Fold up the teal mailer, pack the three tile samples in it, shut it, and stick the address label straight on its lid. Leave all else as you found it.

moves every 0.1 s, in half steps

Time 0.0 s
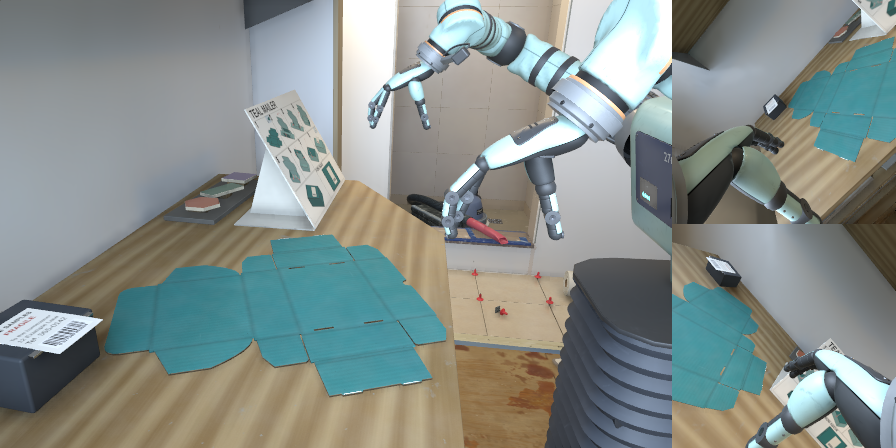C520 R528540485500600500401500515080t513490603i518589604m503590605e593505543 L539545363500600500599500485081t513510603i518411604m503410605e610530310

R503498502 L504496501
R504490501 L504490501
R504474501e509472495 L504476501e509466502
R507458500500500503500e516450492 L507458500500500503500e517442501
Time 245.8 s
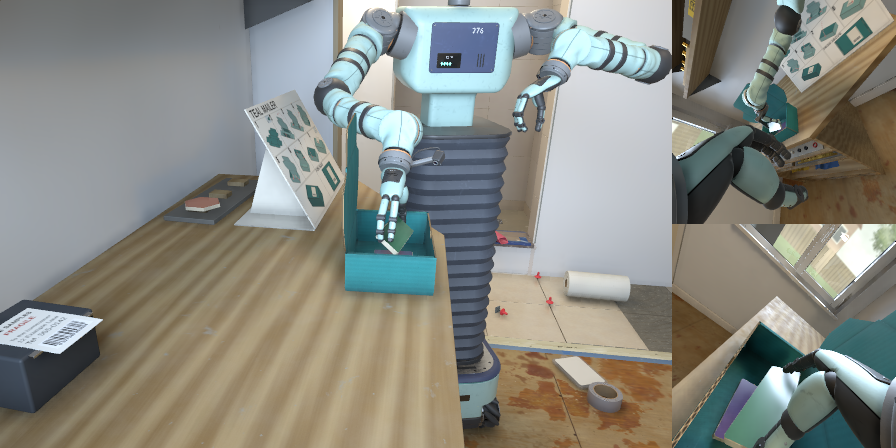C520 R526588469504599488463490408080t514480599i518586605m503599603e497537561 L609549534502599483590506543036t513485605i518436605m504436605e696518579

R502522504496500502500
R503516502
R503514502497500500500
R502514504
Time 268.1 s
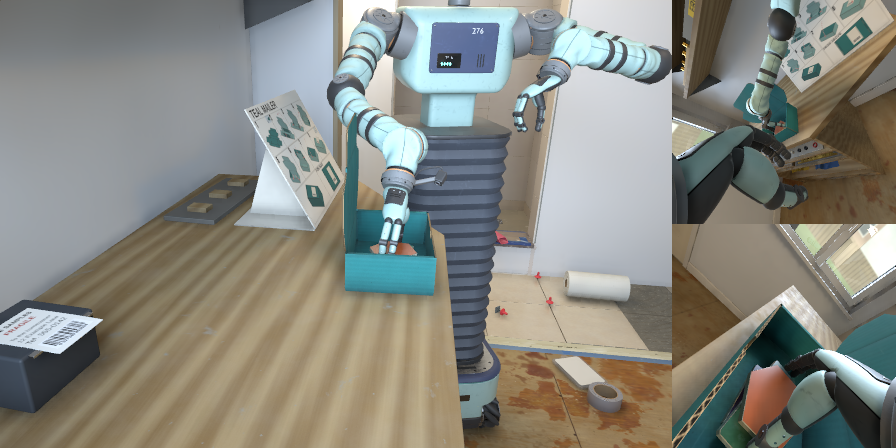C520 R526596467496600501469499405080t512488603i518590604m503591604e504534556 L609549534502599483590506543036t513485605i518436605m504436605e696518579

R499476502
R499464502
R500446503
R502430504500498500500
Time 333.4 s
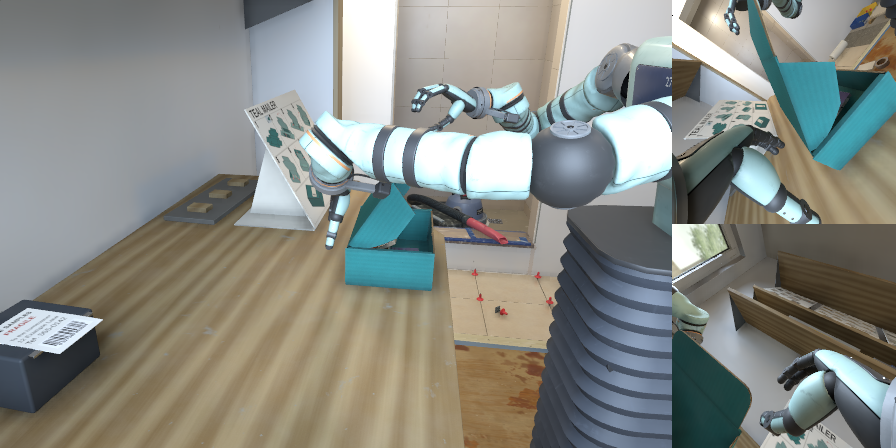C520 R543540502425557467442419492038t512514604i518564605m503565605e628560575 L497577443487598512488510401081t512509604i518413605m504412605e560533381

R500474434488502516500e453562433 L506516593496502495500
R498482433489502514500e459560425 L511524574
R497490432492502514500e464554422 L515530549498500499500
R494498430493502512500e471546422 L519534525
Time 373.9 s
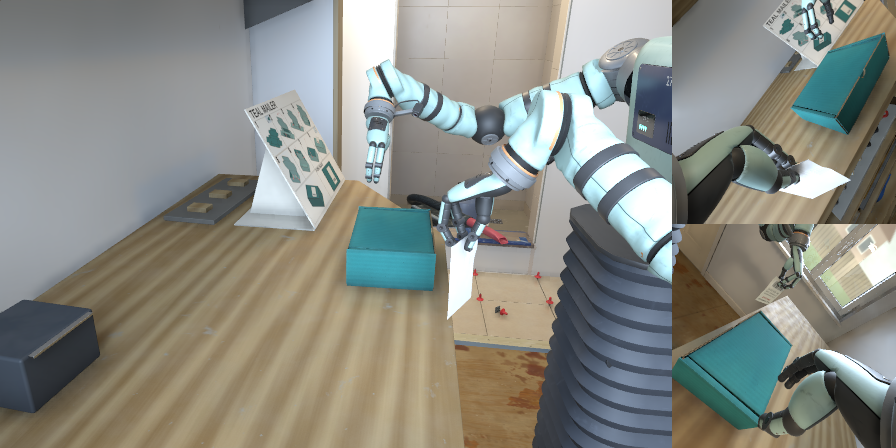C520 R519568500494600501477500403044t513511605i518567605m504568605e589550546 L543570412500600500592500461000t514467605i522461605m504455604e598557343

hold
hold
R503516500t500503500i500497500m500497500 L499466534503496515500t505484494
R500532493499498502500t500505500i500495500m500495500 L494436561508492529500
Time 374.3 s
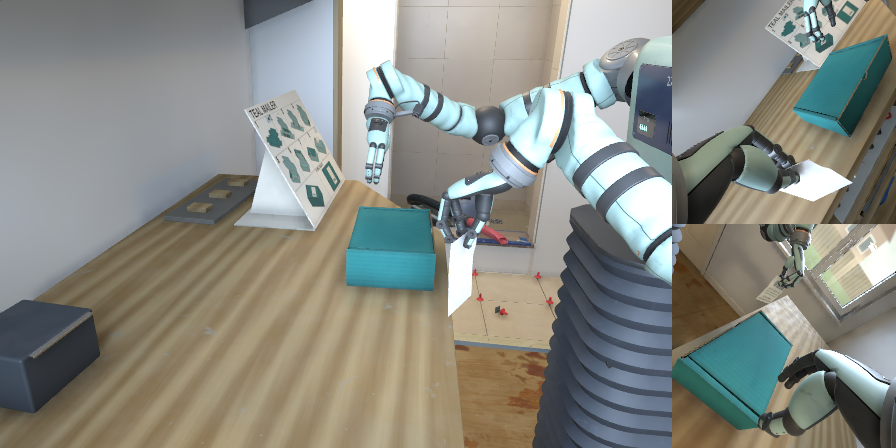C520 R519569500494600501477500403043t513511605i518567605m504568605e589551545 L543569413498600500592502461000t514467605i522461605m504455604e595557345

R499522494t500505500i500495500 L492428570510492533500
R501506498t500505500i500496500m500495500 L492432570512492534500e447510563
Rt500507499i500495499m500498500 L492442570510492536500
Rt500501500i500498500 L494454571510492536500
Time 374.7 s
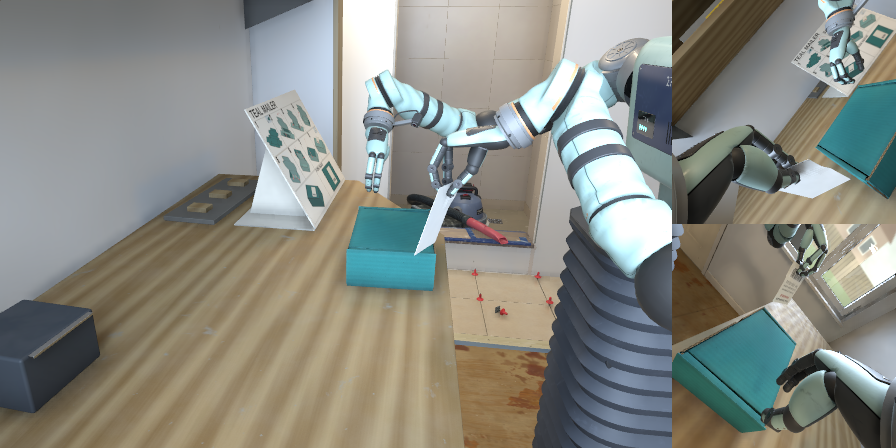C520 R519573499493600501478499403032t513517605i518562605m504562605e590553544 L540555428473596506591528468000t514467605i522461605m504455604e583558357

Rt500506499i500495500m500498500 L494468571512492534500
Rt500499500i500501500m500499500 L494482571512492534500
L494494571512492534500
L493502568510492536500e489512547
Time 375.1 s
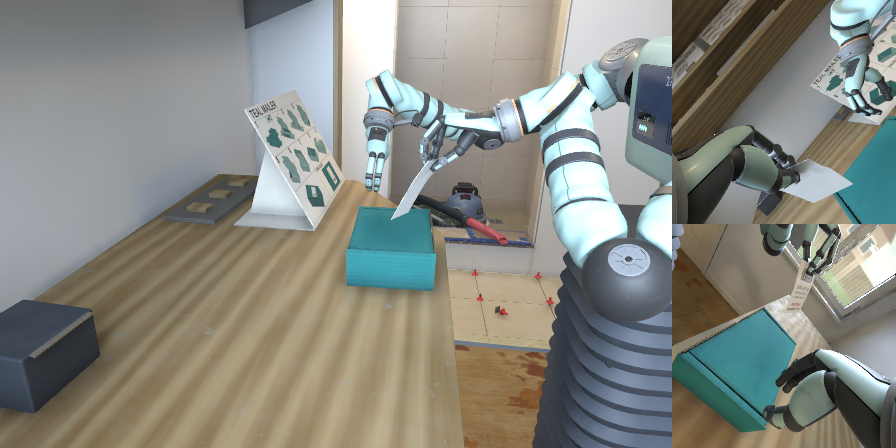C520 R519573499493600501478499403027t513520604i518559605m504560605e590553544 L536549446446583511580555478000t514467605i522461605m504455604e579564373

L493516568510492536500e490506540
L492530570512492534500e495510539
L490542568512492534500e500512543
L493550565510492533500e501514544
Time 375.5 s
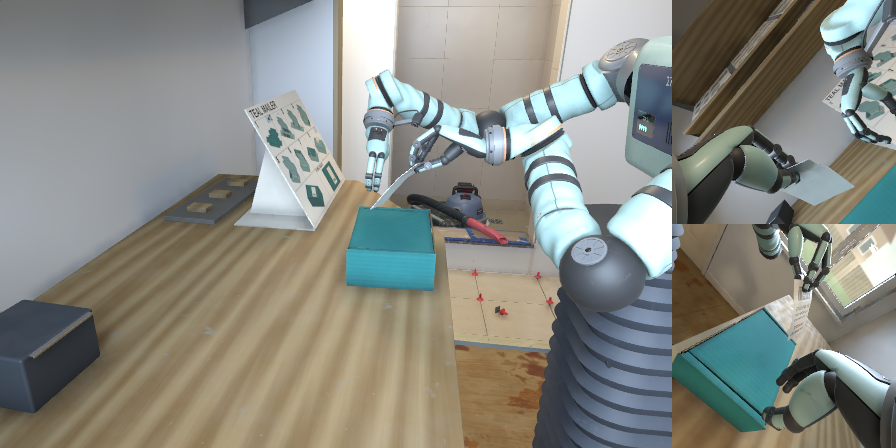C520 R519573499493600501478499403029t513519604i518560605m504560605e590553544 L533554460428568512567573487000t514467605i522461605m504455604e577567382

L495552556508494529500
L497552543507496523500
L500548526505498514500
L505542509501500506500
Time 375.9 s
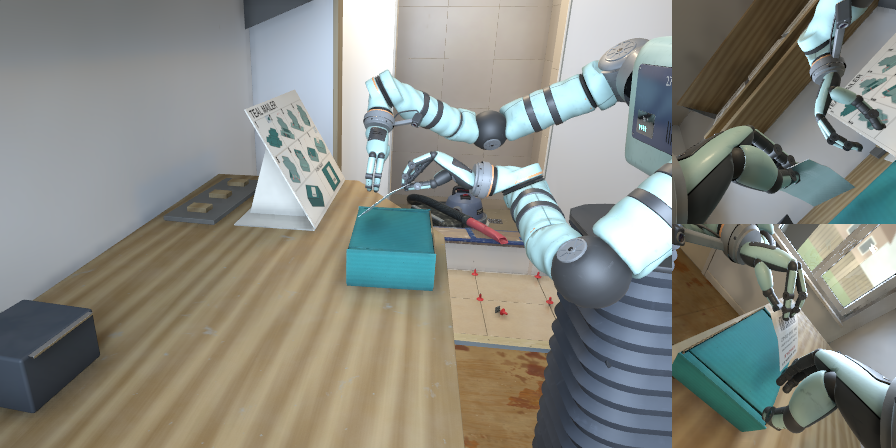C520 R519573499493600501478499403029t513519604i518560605m504560605e590553544 L532566472415551511551586495000t514467605i522461605m504455604e580571391

L510536500e506506499
L512530497
L512526497
L514524498
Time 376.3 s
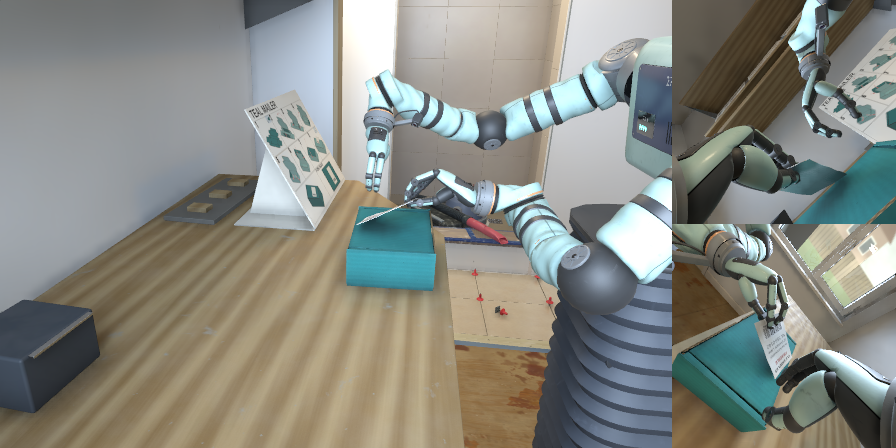C520 R519573499493600501478499403029t513519604i518560605m504560605e590553544 L533573472414550512550587494000t514467605i522461605m504455604e582573390

L514526498
L512526497
L512526497
L512522497
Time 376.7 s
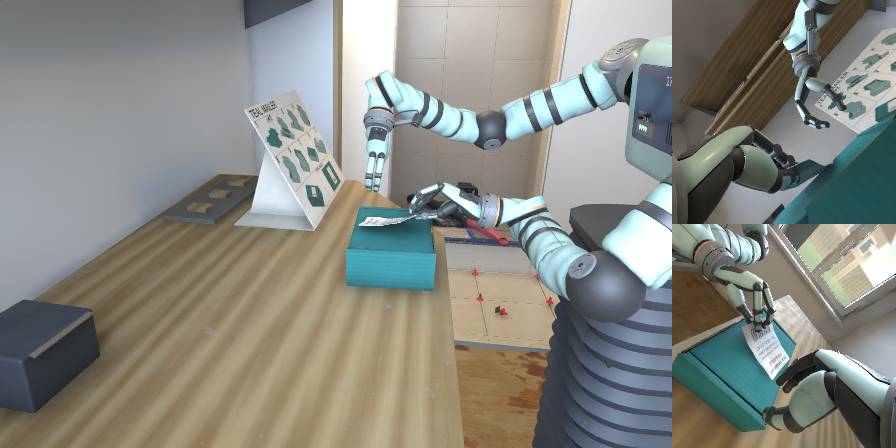C520 R519573499493600501478499403029t513519604i518560605m504560605e590553544 L536580472414550512550586494000t514467605i522461605m504455604e585576390

L507514498
hold
hold
hold
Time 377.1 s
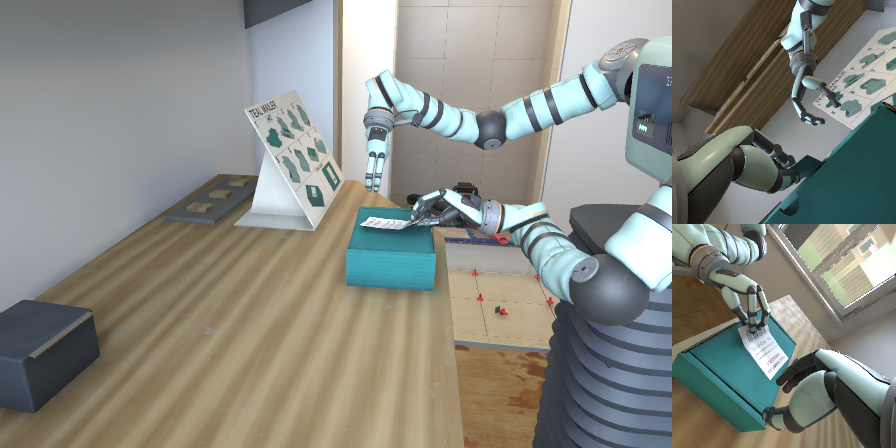C520 R519573499493600501478499403029t513519604i518560605m504560605e590553544 L537583472414550512550586494000t514467605i522461605m504455604e586577390

hold
L502496497
R502494497 L504498495502500501500e494494498
L502498497
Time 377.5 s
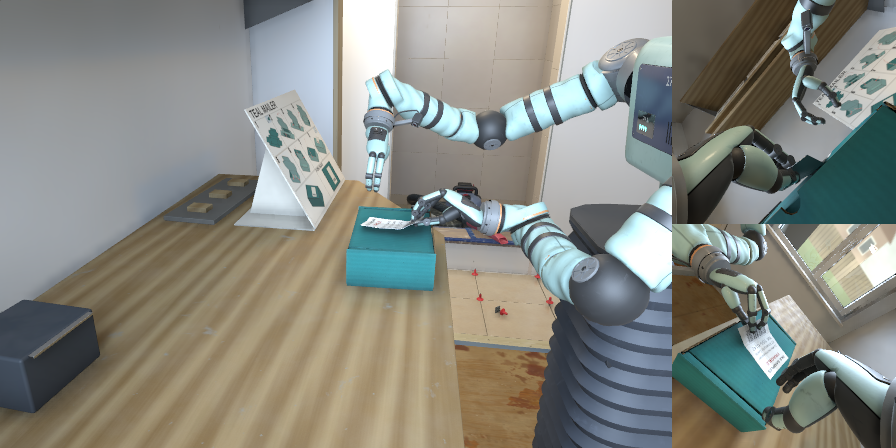C520 R519573499493600501478499403029t513519604i518560605m504560605e589553544 L537582471414550512550586494000t514467605i522461605m504455604e585576390

hold
hold
L503498500508494499500
L503496500517488498500
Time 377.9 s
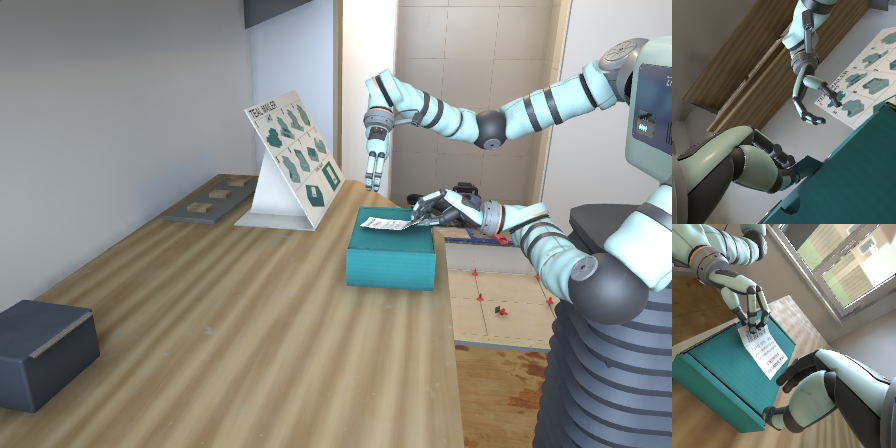C520 R519573499493600501478499403029t513519604i518560605m504560605e589553544 L537583471414550512550587496000t514467605i522461605m504455604e586577391

L501496498520488497500
L501498498518488496500
L503496500518488496500m500504498
L503498500518488499500
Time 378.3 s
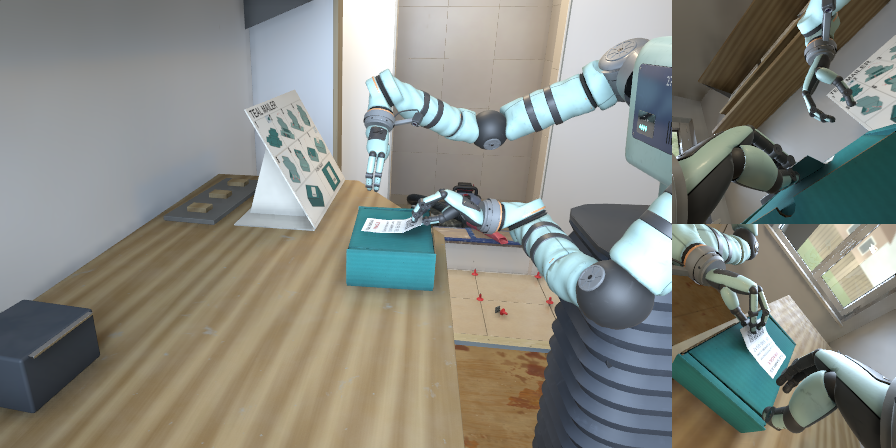C520 R519573499493600501478499403029t513519604i518560605m504560605e589553544 L537582471415551511552584515000t514467605i522461605m504455604e591581395

L501498498510492500500
hold
hold
L502496501502496501500
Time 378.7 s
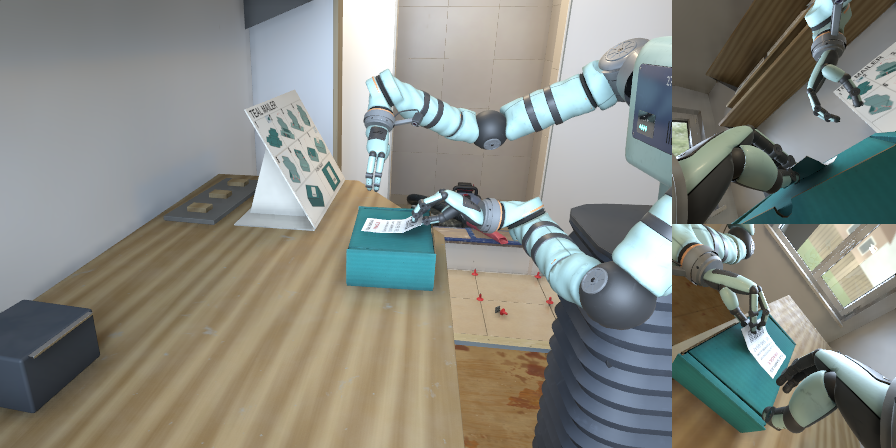C520 R519573499493600501478499403029t513519604i518560605m504560605e589553544 L537583471414550510551583521000t514467605i522461604m504454605e593582397

L502496504502492501500
L502498504500492500500
L501498506500492500500
L501496506500490500500
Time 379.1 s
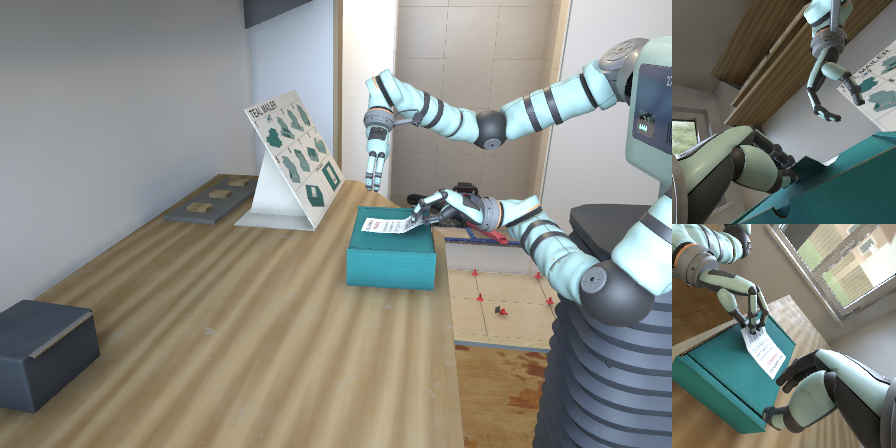C520 R519573499493600501478499403029t513519604i518560605m504560605e589553544 L537583472414550506550583523000t513467605i521461604m504454605e595583401

L500496503500492500500
L500498503
L502498501500498500500
hold
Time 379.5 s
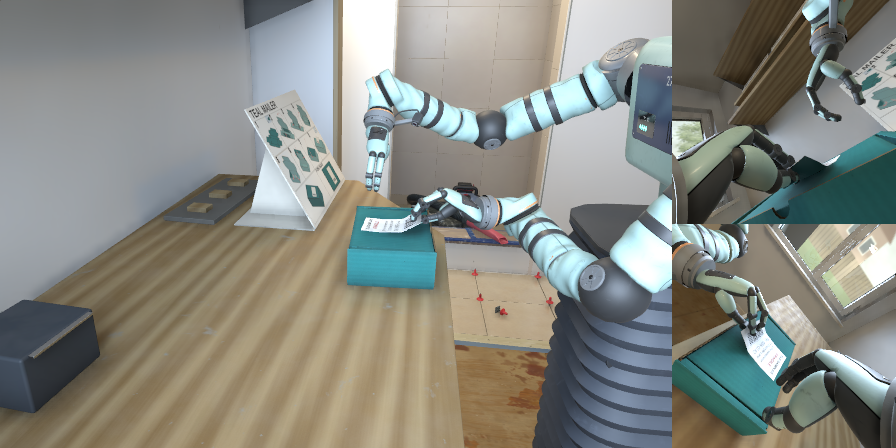C520 R519573499493600501478499403029t513519604i518560605m504560605e589553544 L537583473414550502549583526000t513466605i521461604m504454605e596584404

hold
R508516496500498500500
R515534494
R515536494502498501500
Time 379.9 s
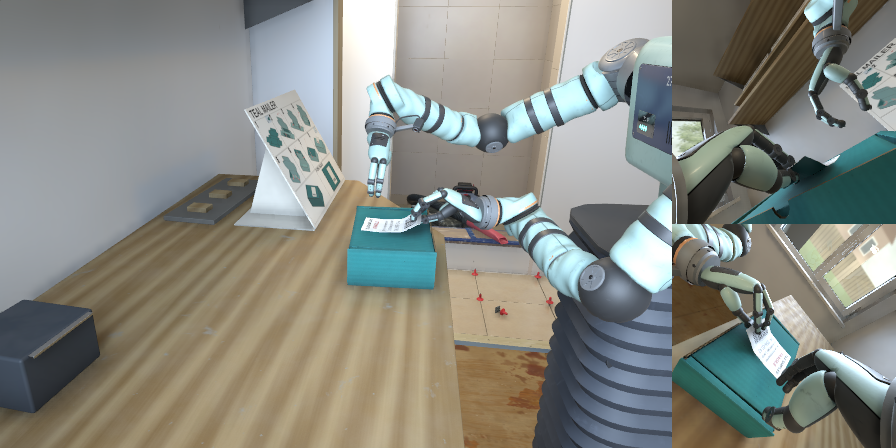C520 R520577498493600501479499402029t513519604i518560605m504560605e591555544 L537583473414550501549583526000t513466605i521461604m504454605e596584404

R512532494500496500500 L501496498
R509526495
R507518498 L501496498
R504512498 L498490499
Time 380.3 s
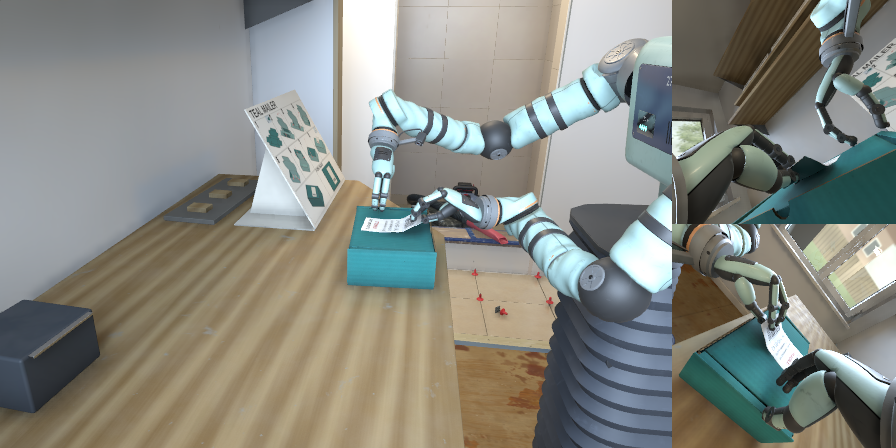C520 R522583498493600500480499402029t513519604i518560605m504560605e593559544 L537582473414550501549583526000t513467605i521461604m504454605e596584404

R501510498 L493482500m500507497e486492502
R501506498 L490478500e483490502
L487476500e485490503
Ri500501501 L484480501
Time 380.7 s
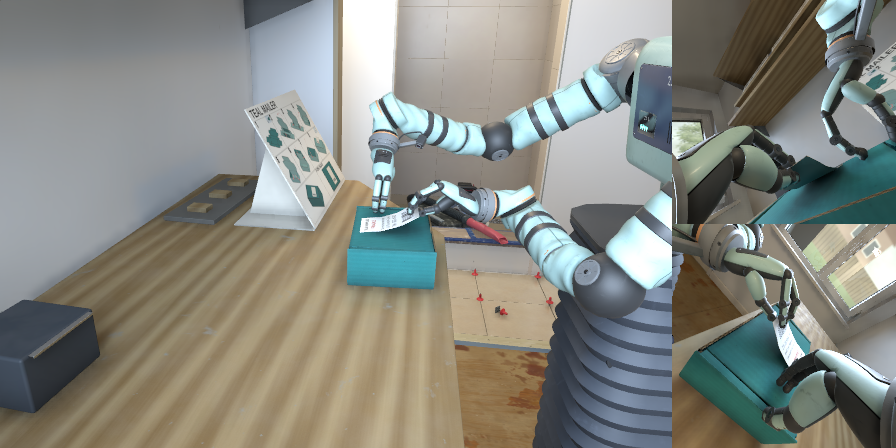C520 R522584498493600500480498402029t513518604i518560605m504560605e593560543 L535579473414550501549583526000t514467605i522461604m504455605e593582404

L484482501
L490484500
Ri500502501 L493486500
L496490499
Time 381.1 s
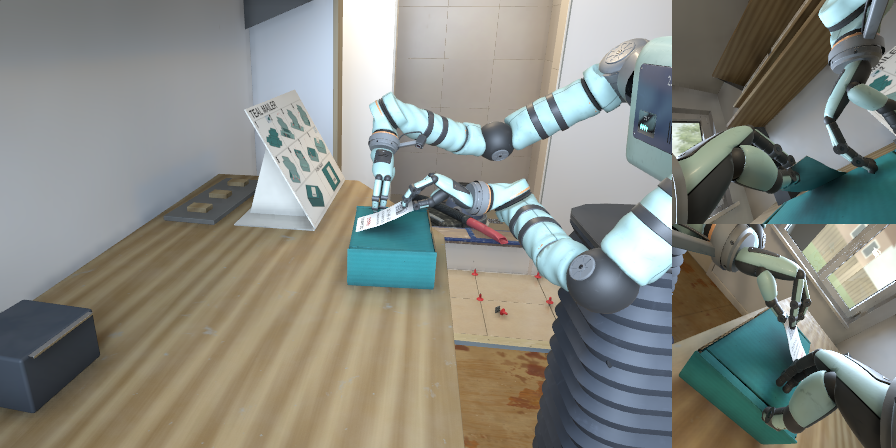C520 R522584497493600500480498402029t513518604i518559605m504560605e593559543 L532575473414550501549583526000t514467605i522461604m504455605e591581405

L497492500
Rt500500501i500503501
L501496498
hold
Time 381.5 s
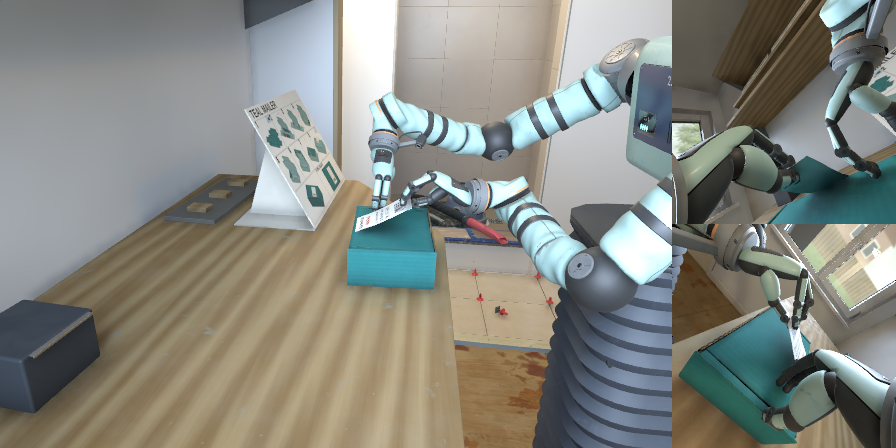C520 R522584498493600499480498402029t513518605i518559605m504560605e593559543 L531575473414550501549583526000t514467605i522461604m504455605e591580405

hold
Ri501504500
Rt500500499
L498498499
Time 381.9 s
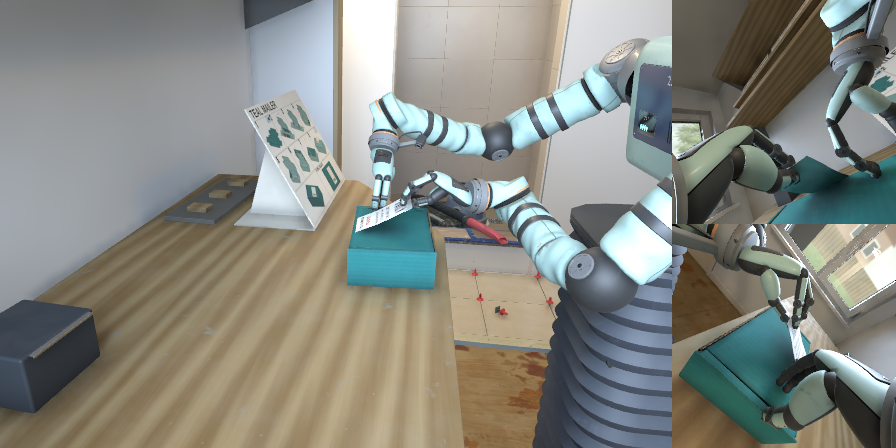C520 R522584498493600500480498402029t513518605i518560605m504560605e593559543 L531575473414550501549583526000t514467605i522461604m504455605e591580405

Ri500504501
R503504500t499499500
L501498498
hold
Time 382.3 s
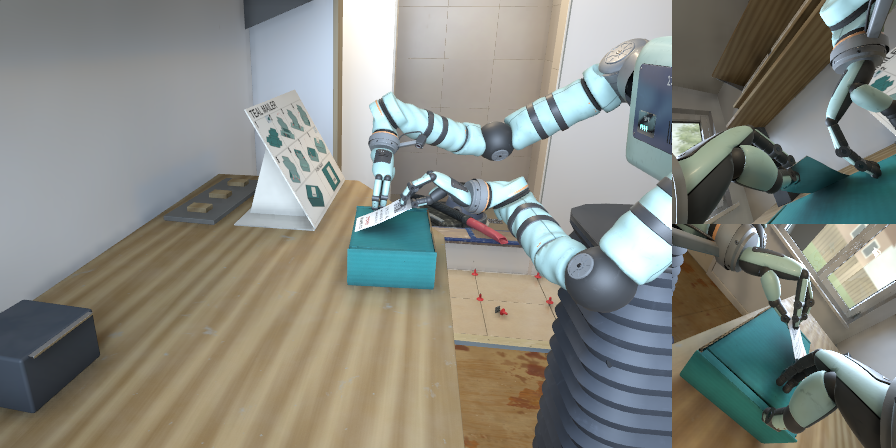C520 R522584498493600500480498402030t512518604i518560605m504560605e593559543 L531575473413550501549583526000t514467605i522461605m504455605e591580405

hold
Rt500501500 L507498498
L511496499
Ri500504501 L514498498
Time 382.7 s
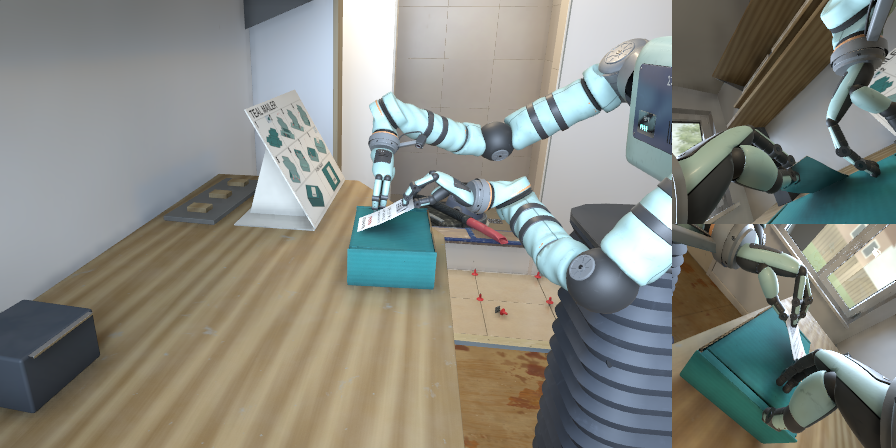C520 R522584498493600500480498402030t512518604i518560605m504560605e593560543 L533575473414550501549583526000t514467605i522461605m504455605e592581405

L512502497
L512506497
L511512496
L508516496
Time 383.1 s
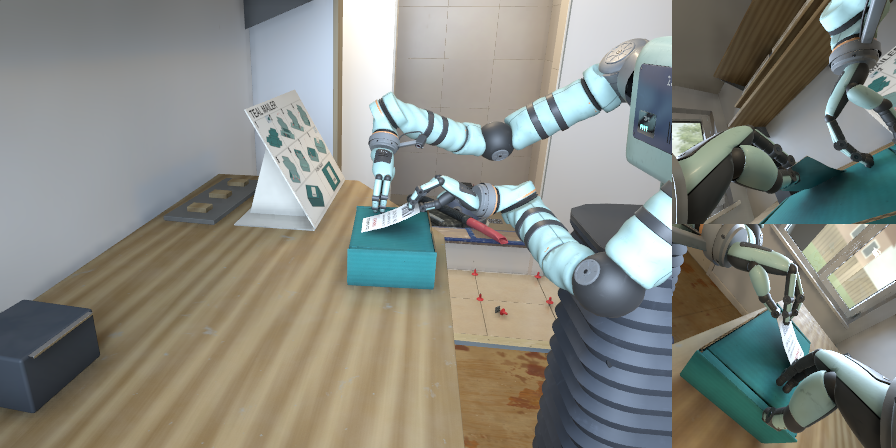C520 R522584498493600500480498402029t512518604i518560605m504560605e593559543 L535577473413550501549583526000t514467605i522461605m504455605e594582404

L507518498
L507518498
L506516499e501500498
L504512498e497500500
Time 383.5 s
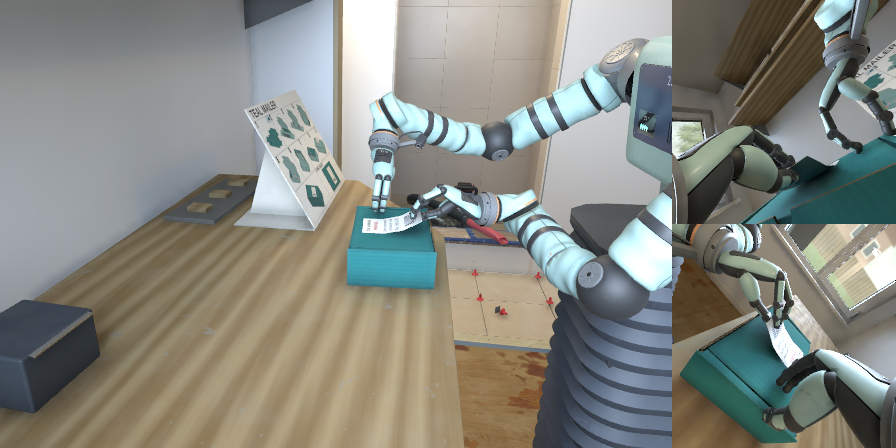C520 R522584498493600500480498402029t512518604i518560605m504560605e593559543 L536581473413550501549583526000t514467605i522461605m504455605e595583404

L501506498
Ri501504501 L501502498
hold
L500498497
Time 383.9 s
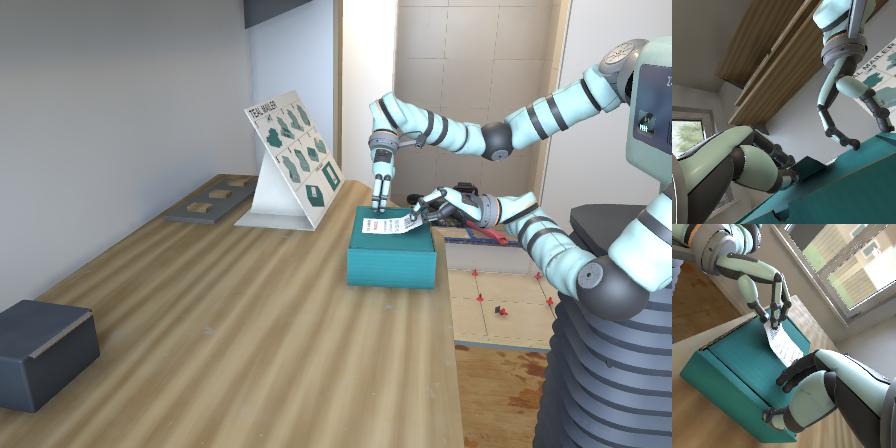C520 R522584498493600500480498402029t512518604i518560605m504560605e593560543 L536582473413550501549583526000t514467605i522461605m504455605e595583404

hold
R502504497
R501496496
R497488490
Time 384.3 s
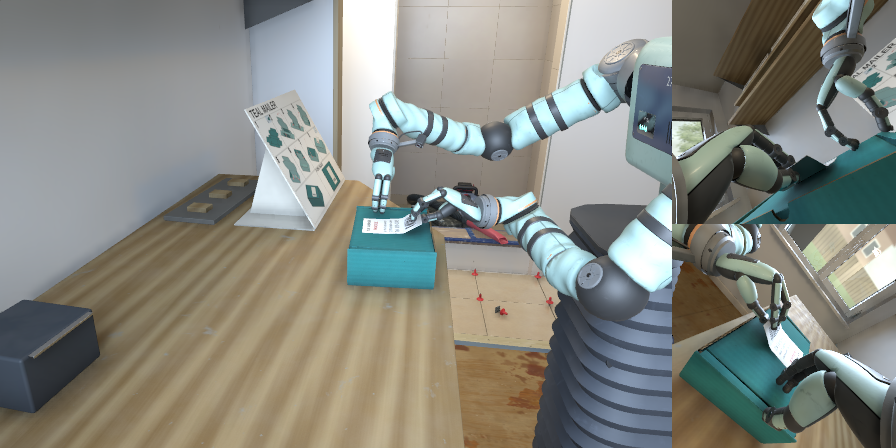C520 R522584497493600500480499402031t512518604i518563606m504560605e593559543 L536582473414550501549583526000t514467605i522461605m504455605e595583404

R493480480
R492476468i499498499
R488480450i499497499
R483484434
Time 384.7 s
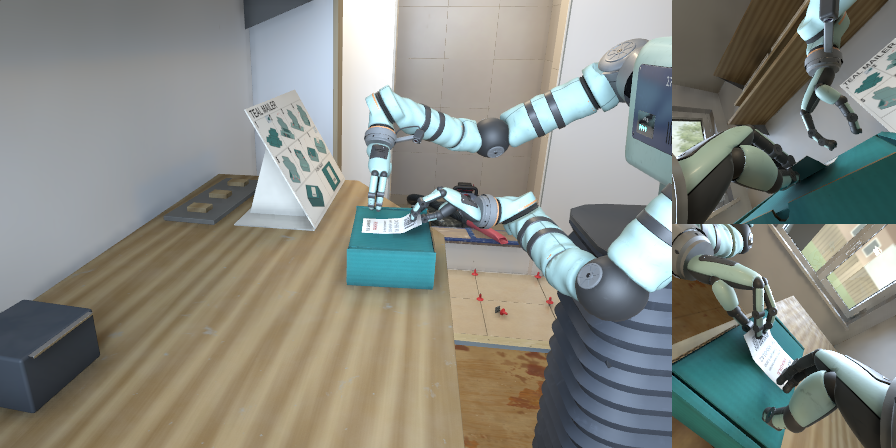C520 R520580491493600500480499402030t512518604i518562606m504560605e589557539 L536582473414550501549583526000t514467605i522461605m504455605e595583404

R482490431
R486498436i500499500
R491506445
R495510458
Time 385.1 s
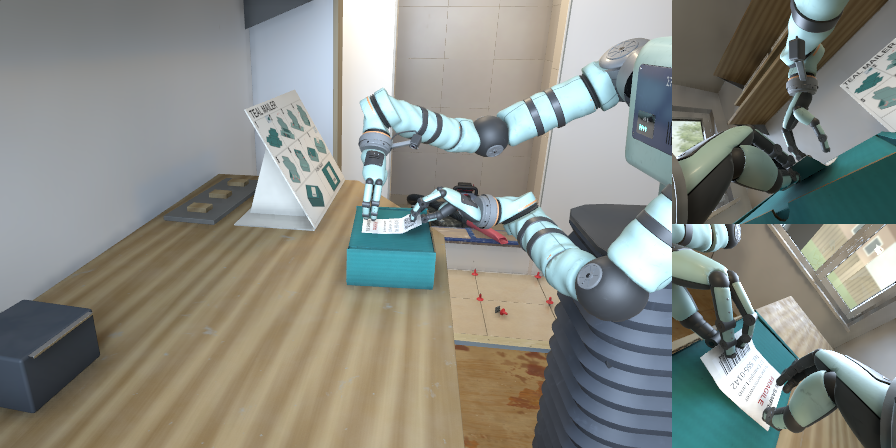C520 R516581477494600501480499402029t512518604i518561605m504560605e585554530 L536582473414550501549583526000t514467605i522461605m504455605e595583404

R498516476
R502518491
R501516498
R503510500
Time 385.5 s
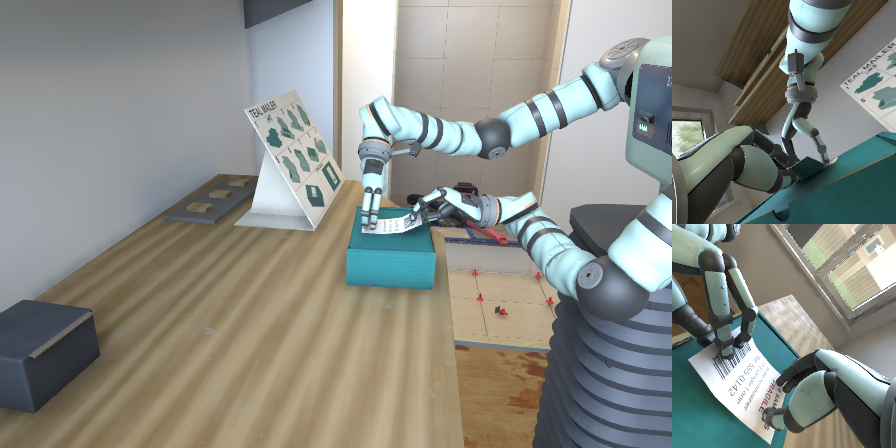C520 R516584474493600500480499402029t512518604i517560605m504560605e585555527 L536582473413550501549583526000t514467605i522461605m504455605e595583404

R503510500
R503508500t501500500
R508494499
R517482498e506508505
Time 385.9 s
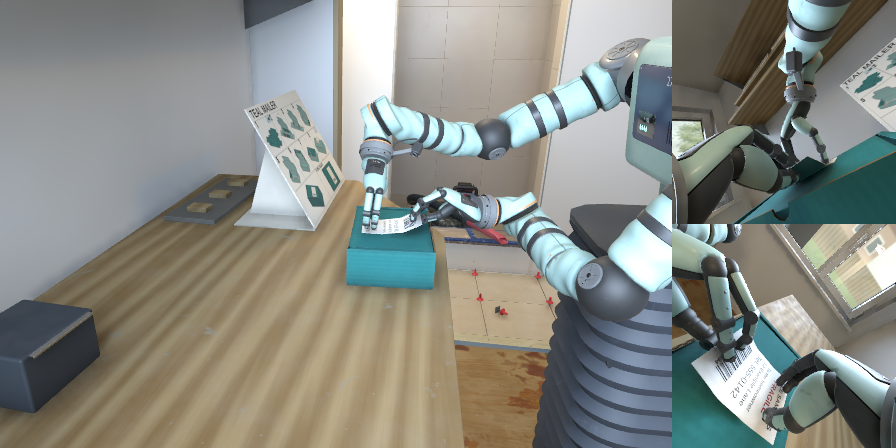C520 R516584474493600501480499402029t512518604i517560605m504560605e585555528 L536582473414550501549583526000t514467605i522461605m504455605e595583404

R534480496 L498498499
R549488495 L500498500
R540504498 L502498501
R521516499
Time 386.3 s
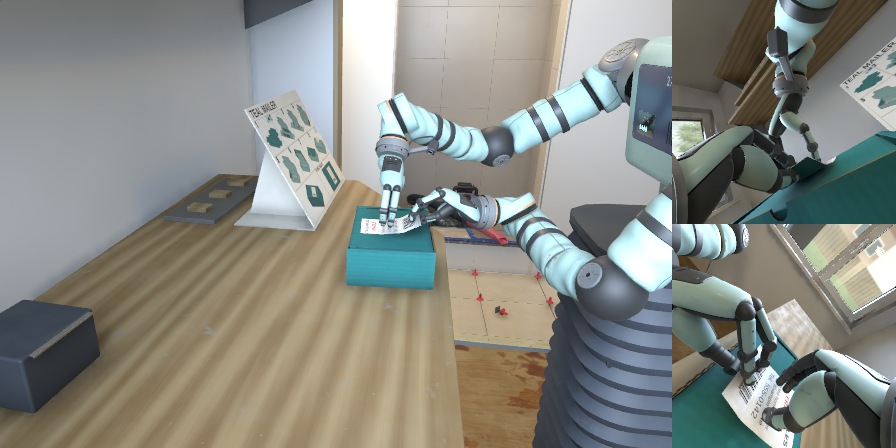C520 R524582473493600501480499402030t513518604i518560605m504560605e589560531 L536583473413550501549583526000t514467605i522461605m504455605e595583404

R507516498
R501512498
L501496498
hold
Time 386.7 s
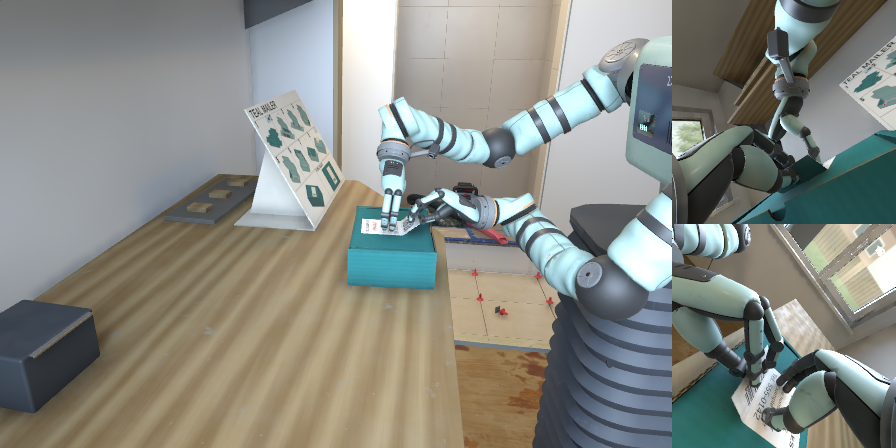C520 R525584473493600500480499402030t513517604i517560605m504560605e590561531 L535583473414550501549583526000t514467605i522461604m504455605e595583404

hold
L501492498t502491497i496505498m500502499
Rt499501500 L501488498t501500500i500501500m500501500
L503486500t500501500i501499500m500499500
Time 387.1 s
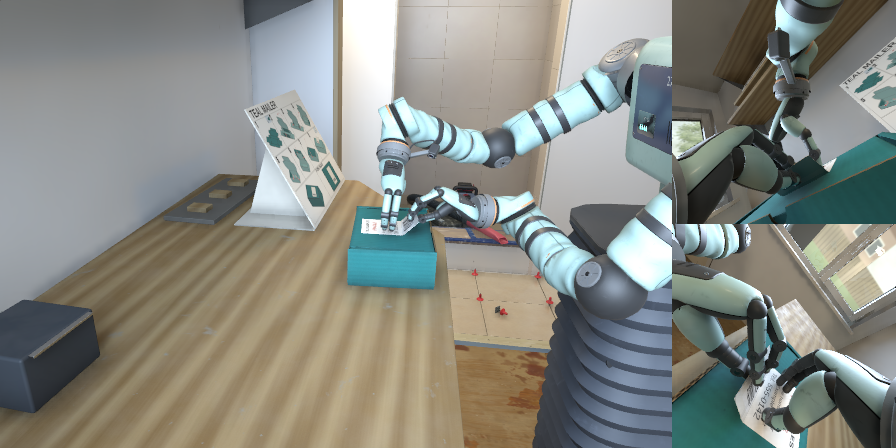C520 R525584473493600500480499402030t513517604i518560605m504560605e590561531 L535582473414550501549583526000t514469605i521461605m504455605e595583404

L503486500t500501500i501498501m500498500
L503486500t501500499i501497501m500497500
Rt499502500i501501500 L504486498t501500499i501496501m500496500
L504486498t501503498i501488501m500491500
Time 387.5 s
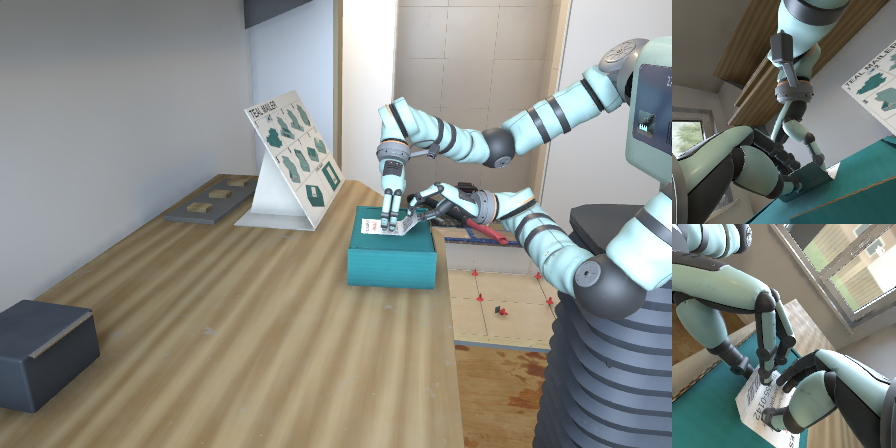C520 R525584473493600500480499402030t513517604i518560605m504560605e590561531 L535580473414550501549583526009t513476606i522458605m504452605e594583404

L504484501t500507498i499484500m500488500
L507482500t500506497i497486500m500491500
L510478500i497493499m500497500
Rt498502501 L511476499t502498498i497497500
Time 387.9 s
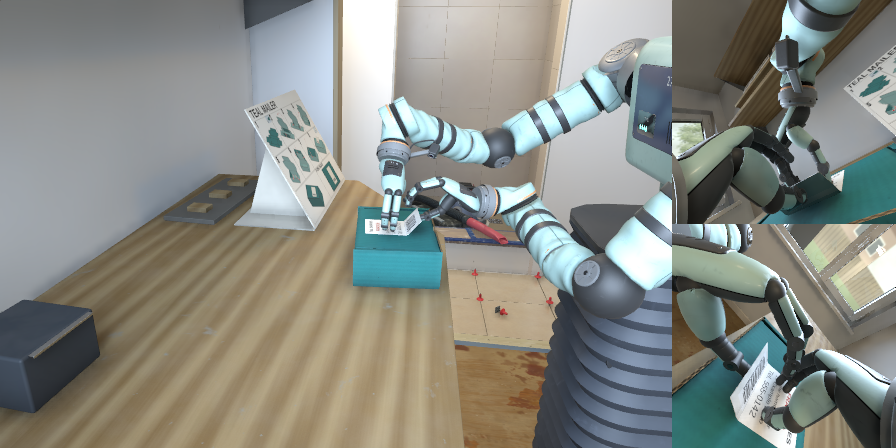C520 R525584473493600501480499402029t514518604i519560605m504560605e590561531 L535577472413550501549584526032t511488604i520443605m504442605e594582404

Ri499501501 L513474500t502495498
Rt496501501 L516472499t502492499
Rt495501500 L518470499t502488499i499500500
R502512501t494500500 L514478498t502487499
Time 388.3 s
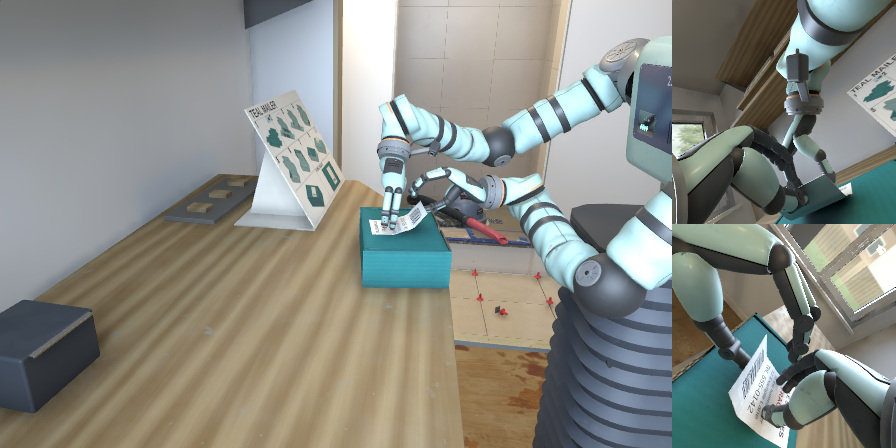C520 R525584473493600501480500402028t512520605i518561606m504560605e589560531 L538572472413550501548584526031t513486604i518442606m504443605e594583404

Ri500499499 Lt502486499
L504496498501500498500t501491499
Rt500498500
Lt499495500
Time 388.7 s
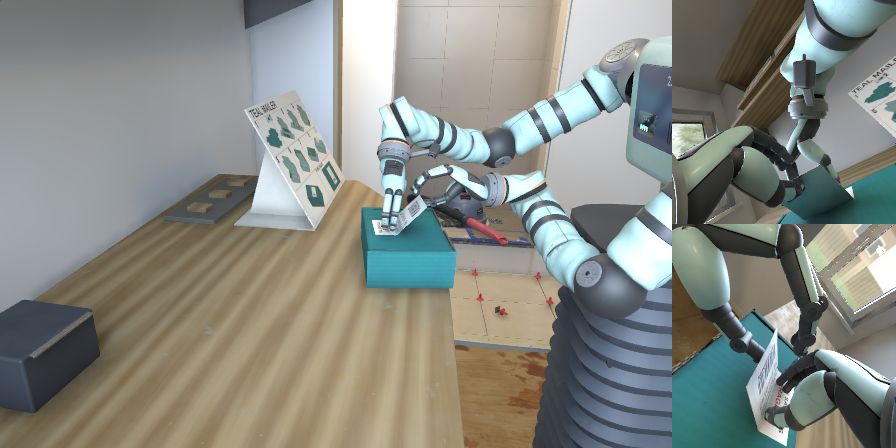C520 R525584473493600501480499402027t510520605i518561605m504560605e590561531 L538572472414550502549583526022t515477603i518442606m504443605e594583404

Rt501497500 L503498500t499497500
L507496500t498498500e496498499
Rt502497500 L511496499t498500500
Rt502497500i500501501 L514494498t498500500
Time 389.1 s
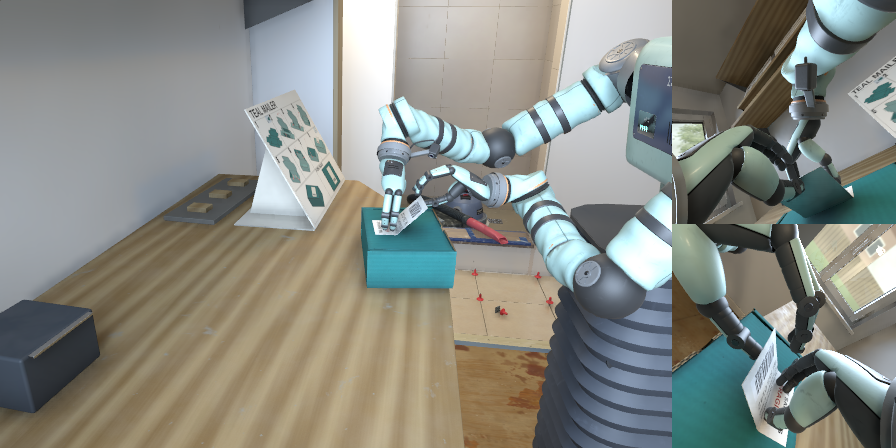C520 R525584473493600501480499402028t511519604i518560605m504560605e590561531 L539572472414550501549583526023t513478604i518442606m504443605e594583404

Rt502496500 L516494499
Rt502497501 L518492499t499498499
L521492499t500498499
R500508503502500501500t500498501 L523492500
